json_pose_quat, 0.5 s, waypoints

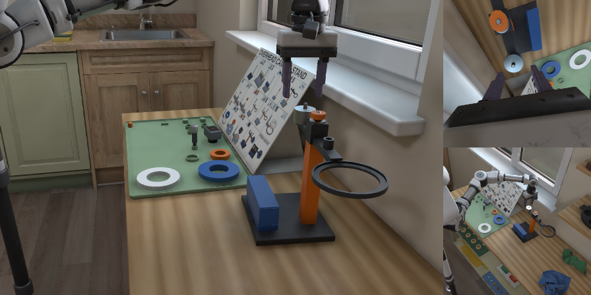R 838 32 270, 0 0 -100, -100 -4 0, 56. Base. Camera 630 -788 492, 5 92 -39, 100 -5 1
{"arm": {"position": [0.838, 0.032, 0.270], "rotation": [0.002, 0.720, -0.694, 0.000], "gripper": 0.056}, "base": [0.000, 0.000, 0.000]}

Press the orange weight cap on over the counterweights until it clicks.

{"arm": {"position": [0.739, 0.193, 0.264], "rotation": [-0.001, 0.579, -0.815, 0.002], "gripper": 0.029}}
